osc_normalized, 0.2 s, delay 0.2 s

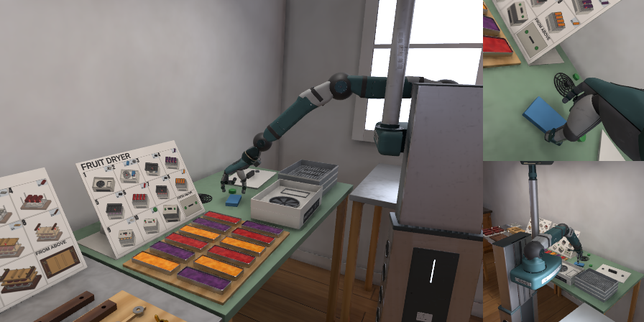R 21 729 53, 5 0 -100, -10 99 0, 45, tips 15 6 125, 16 87 126, 6 43 74. Base. Camera -1304 324 548, 93 26 -26, 28 -96 2

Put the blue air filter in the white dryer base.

[-0.004, 0.001, -0.078, 0.000, 0.000, 0.000, 0.07, 0.000, 0.000, 0.000, 0.000, 0.000, 0.000, 0.000, 0.000, 0.000, 0.000, 0.000, 0.000]
